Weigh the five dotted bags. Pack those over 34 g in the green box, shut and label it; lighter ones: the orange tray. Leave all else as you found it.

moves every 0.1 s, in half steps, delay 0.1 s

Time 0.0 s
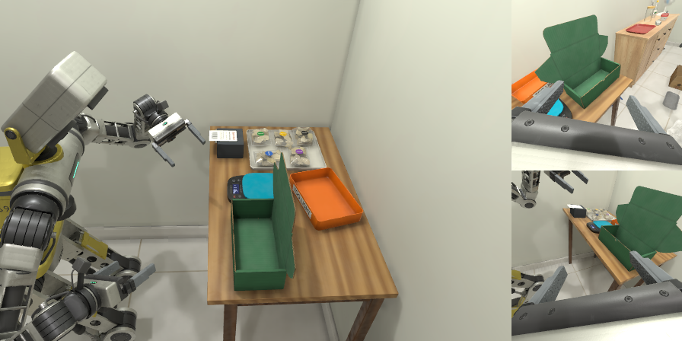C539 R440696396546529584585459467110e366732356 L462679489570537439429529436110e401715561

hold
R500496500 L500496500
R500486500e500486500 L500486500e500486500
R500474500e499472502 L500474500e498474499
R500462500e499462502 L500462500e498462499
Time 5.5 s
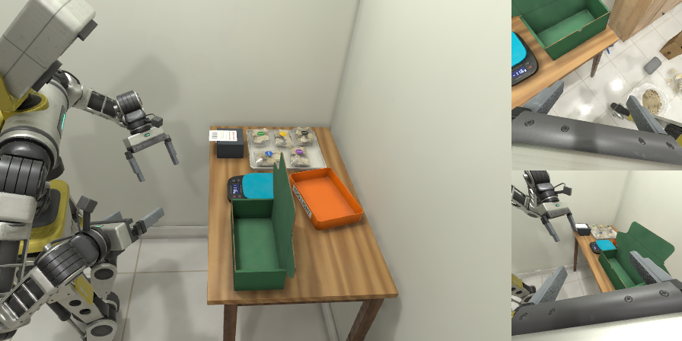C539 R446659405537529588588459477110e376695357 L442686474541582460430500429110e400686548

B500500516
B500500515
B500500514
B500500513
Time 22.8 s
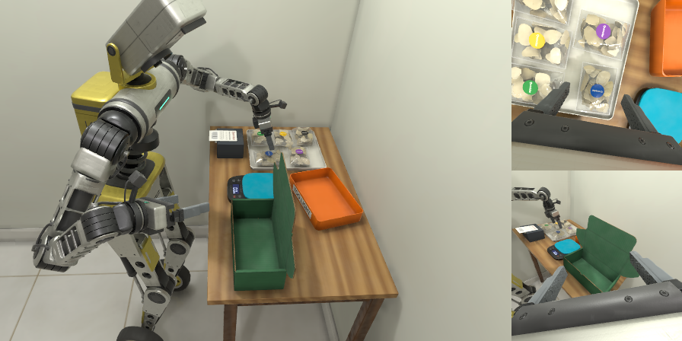C539 R474659414572529563569459440110e391695402 L532719568531595502506500400090e458677611

L496558492
L498560496
L500550500
L500536500
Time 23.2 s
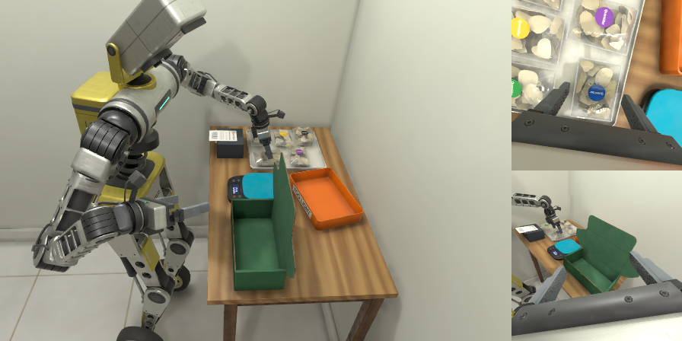C539 R474659414572529563569459440110e391695402 L531731566531595502506500400090e456681608

L498524499
L500518500
L500514500
L500514500
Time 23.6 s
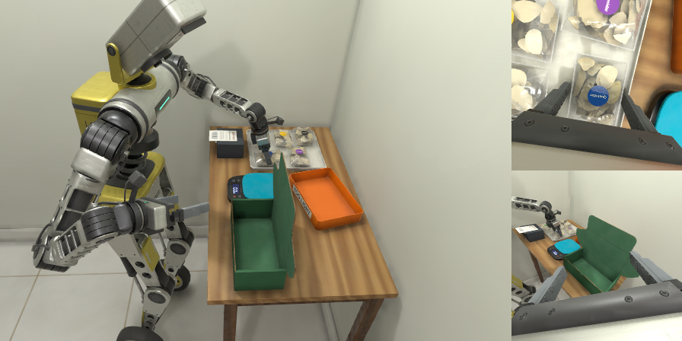C539 R474659414572529563569459440110e391695402 L531737566531595502506500400090e455683607

hold
hold
L500500500
L500500500500500500468
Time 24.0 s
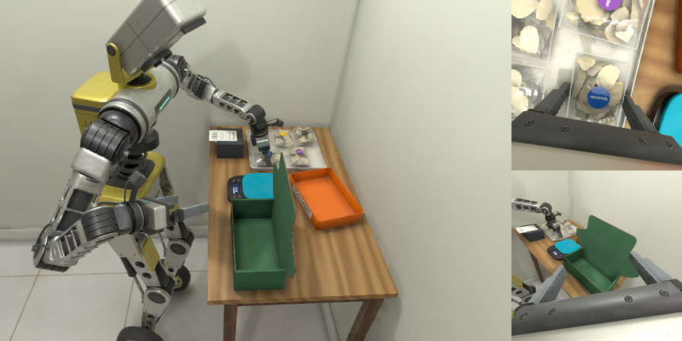C539 R474659414572529563569459440110e391695402 L531739566531595502506500400090e455684607

hold
hold
L500500500500500500497
hold
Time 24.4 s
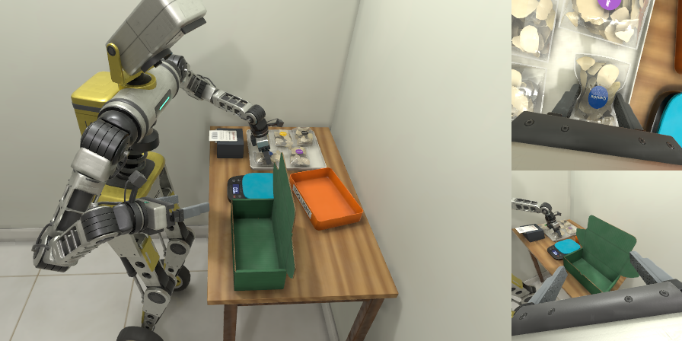C539 R474659414572529563569459440110e391695402 L531739566531595502506500400059e455684607

hold
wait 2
L500468500
L501436498e507484510
L500414490501502498500e514480511
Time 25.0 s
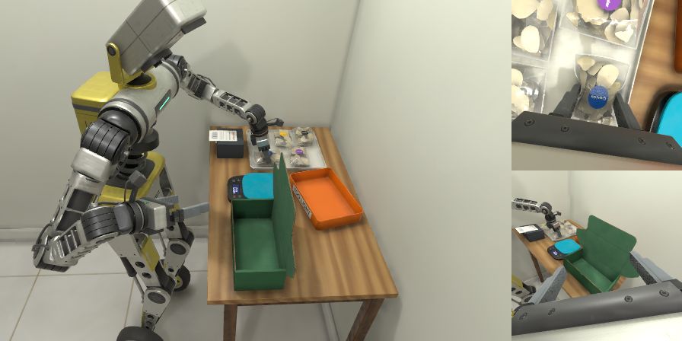C539 R474659414572529563569459440110e391695402 L531737566531595502506500400056e455683607

L497414478500508497500e518482509
L494444448499520494500
L489482417498530489500
L486506405498534486500
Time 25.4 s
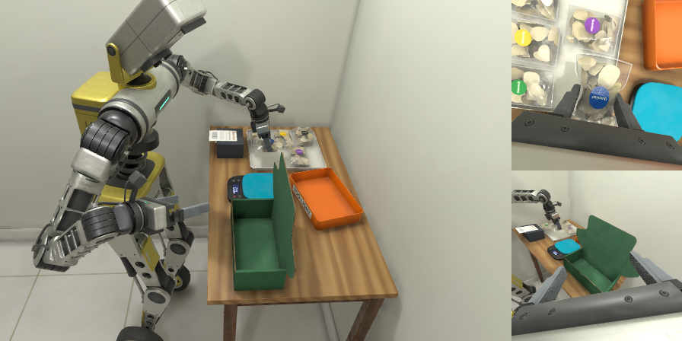C539 R474659414572529563569459440110e391695402 L530720560534594500499500400056e459680608

L486516408497534488500
L489516424499534492500
L488510442501536496500
L491500448500536497500
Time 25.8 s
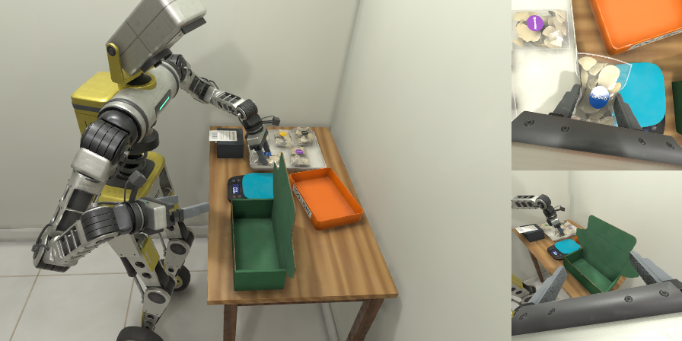C539 R474659414572529563569459440110e391695402 L527723541540591489474500404056e461686603

L492492447500536500500
L496490445499536502500
L496494445499536502500
L495506446500536500500
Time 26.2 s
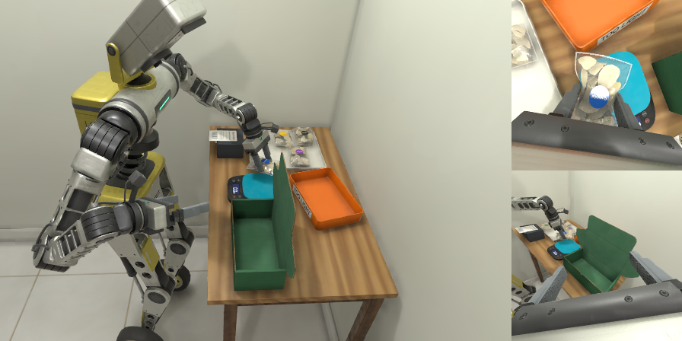C539 R474659414572529563569459440110e391695402 L526722529536591478448500415056e466688599

L495518449500534500500
L496528465500524500500
L497532480500514500500
L499526492
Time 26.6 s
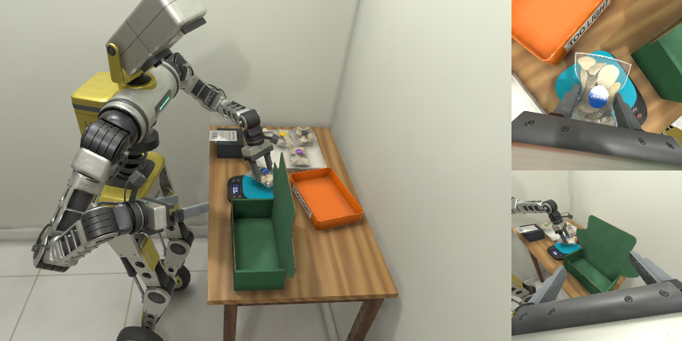C539 R474659414572529563569459440110e391695402 L525725519530591471429501429056e470690595

L501518496
L500516497
L498514499499500502540
L499508502499500502540
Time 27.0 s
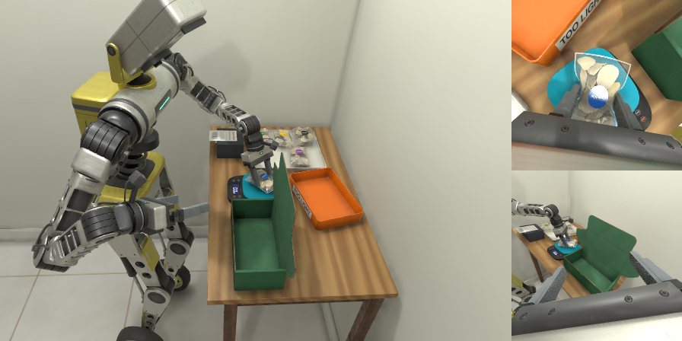C539 R474659414572529563569459440110e391695402 L525730518529591470428501431056e469691594

L499502502500500500540
L500500500500500500540
L500500500500500500540
L500500500500500500525
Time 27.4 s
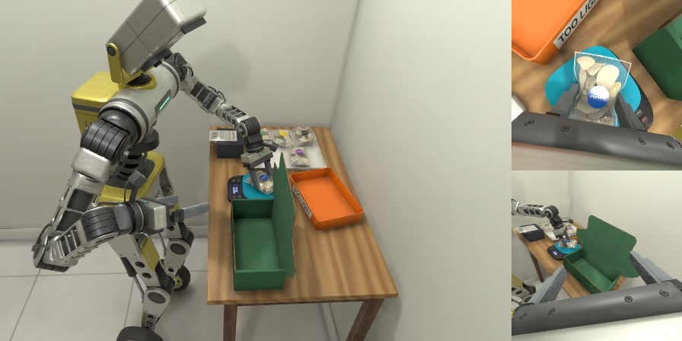C539 R474659414572529563569459440110e391695402 L525731518529591469427500431077e468691594

L500500500
hold
hold
hold
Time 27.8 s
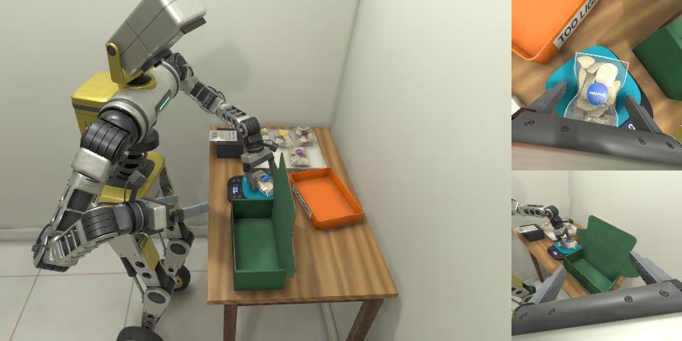C539 R474659414572529563569459440110e391695402 L525731518529591470427500431102e468691594

hold
hold
hold
hold
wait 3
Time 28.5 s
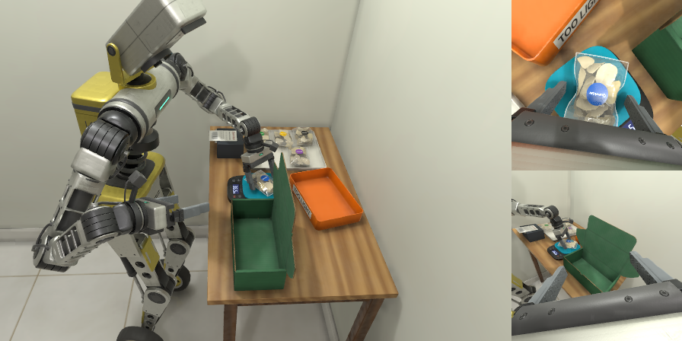C539 R474659414572529563569459440110e391695402 L525731518529591469427500431102e468691594

hold
hold
hold
L500500500500500500467
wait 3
